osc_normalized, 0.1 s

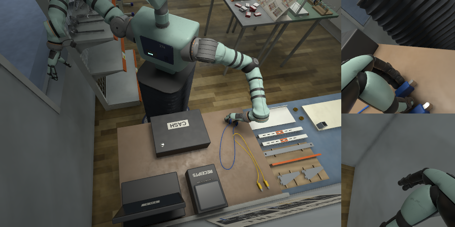R 412 -391 283, 0 0 -100, 100 0 0, 81, tips 13 -10 103, 18 89 104, 3 90 105. L 120 516 17, -7 -1 -100, -20 98 0, 27, tips 13 -19 104, 17 -59 105, 3 -59 105. Base. Camera 714 367 926, -45 -20 -87, -44 90 2

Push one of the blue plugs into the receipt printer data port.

[0.002, 0.001, 0.000, 0.000, 0.000, 0.000, -1.00, 0.000, 0.000, 0.000, 0.000, 0.000, 0.000, 0.000, 0.000, 0.000, 0.000, 0.002, -0.005, 0.000, 0.000, 0.000, 0.33, 0.000, 0.000, 0.000, 0.000, 0.000, 0.000, 0.000, 0.000, 0.000, 0.000, 0.000, 0.000]
